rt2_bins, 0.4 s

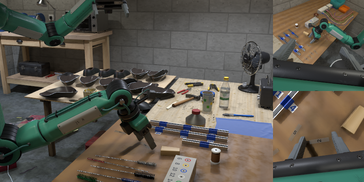R 614 -224 19, 46 12 -88, 27 -96 1, 63. L 585 109 417, -5 -88 -47, -100 7 -2, 110. Camera 315 -1065 479, 29 91 -30, 95 -30 0

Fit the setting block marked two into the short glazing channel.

0 128 128 125 128 128 128 109 128 128 128 128 128 128 0
